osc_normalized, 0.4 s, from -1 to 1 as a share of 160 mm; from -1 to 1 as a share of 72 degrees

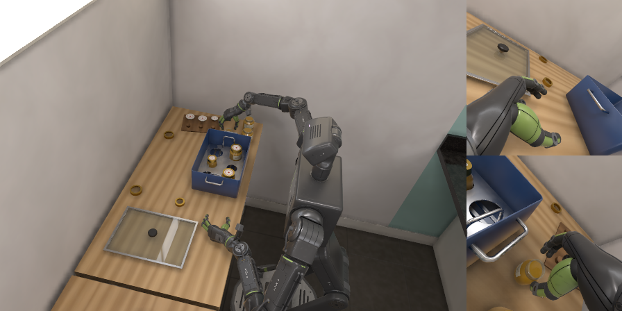R 469 -618 89, 0 0 -100, 97 25 0, 56, tips 15 13 125, 23 83 125, 6 83 125, -10 40 66, -21 39 59. L 382 15 70, 19 -93 -30, -98 -20 0, 76, tips 15 -1 124, 24 -92 125, 7 -92 125, -10 -40 66, -22 -39 59. Base. Camera 223 968 1348, 9 -73 -68, -97 -21 9

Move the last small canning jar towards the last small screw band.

[0.002, -0.003, -0.119, 0.001, 0.000, 0.003, -0.20, 0.001, -0.025, 0.000, 0.006, -0.001, 0.000, 0.000, 0.005, 0.000, 0.000, -0.002, 0.008, 0.003, 0.000, 0.007, 0.002, 0.000, -0.001, 0.000, 0.000, 0.000, -0.58, 0.000, 0.000, 0.000, 0.000, 0.000, 0.000, 0.000, 0.000, 0.000, 0.000, 0.000, 0.000, 0.000, 0.000, 0.000, 0.000, 0.000, 0.000]
